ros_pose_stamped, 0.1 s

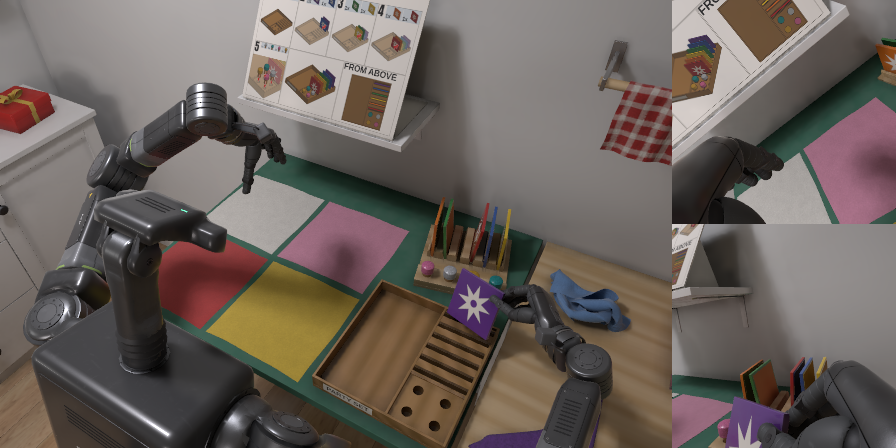R 574 -388 132, 15 82 -56, 91 11 41, 0, tips 30 49 120, 16 57 126, 5 44 122, -12 47 120, -27 49 110. L 514 116 313, 0 0 -100, -100 0 0, 96, tips 15 12 123, 21 -106 124, 4 -106 125, -13 -107 122, -28 -104 102. Base. Camera -153 -475 956, 63 40 -67, 51 -86 -3
right_pose: {position: {x: 0.5745, y: -0.3884, z: 0.1324}, orientation: {x: -0.511, y: -0.719, z: -0.427, w: 0.200}}
right_gripper: {position: 0.0000}
right_thumb: {thumb_x: 0.0296, thumb_y: 0.0495, thumb_z: 0.1202}
right_index: {index_x: 0.0158, index_y: 0.0569, index_z: 0.1262}
right_middle: {middle_x: 0.0047, middle_y: 0.0444, middle_z: 0.1218}
right_ring: {ring_x: -0.0121, ring_y: 0.0469, ring_z: 0.1196}
right_little: {little_x: -0.0272, little_y: 0.0486, little_z: 0.1095}
left_pose: {position: {x: 0.5142, y: 0.1159, z: 0.3125}, orientation: {x: 0.707, y: -0.707, z: -0.001, w: 0.000}}
left_gripper: {position: 0.0960}
left_thumb: {thumb_x: 0.0151, thumb_y: 0.0120, thumb_z: 0.1231}
left_index: {index_x: 0.0211, index_y: -0.1057, index_z: 0.1242}
left_middle: {middle_x: 0.0040, middle_y: -0.1062, middle_z: 0.1253}
left_ring: {ring_x: -0.0125, ring_y: -0.1069, ring_z: 0.1215}
left_little: {little_x: -0.0281, little_y: -0.1044, little_z: 0.1022}
base: {forward: 0.0000, left: 0.0000, turn_left: 0.000}

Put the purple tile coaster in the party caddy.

right_pose: {position: {x: 0.5757, y: -0.3882, z: 0.1329}, orientation: {x: -0.469, y: -0.741, z: -0.440, w: 0.194}}
right_thumb: {thumb_x: 0.0193, thumb_y: 0.0652, thumb_z: 0.1124}
right_index: {index_x: 0.0198, index_y: 0.0376, index_z: 0.1190}
right_middle: {middle_x: 0.0047, middle_y: 0.0447, middle_z: 0.1220}
right_ring: {ring_x: -0.0121, ring_y: 0.0470, ring_z: 0.1196}
right_little: {little_x: -0.0271, little_y: 0.0486, little_z: 0.1095}
left_pose: {position: {x: 0.5143, y: 0.1160, z: 0.3124}, orientation: {x: 0.707, y: -0.707, z: -0.001, w: 0.000}}
base: {forward: 0.0000, left: 0.0001, turn_left: 0.000}
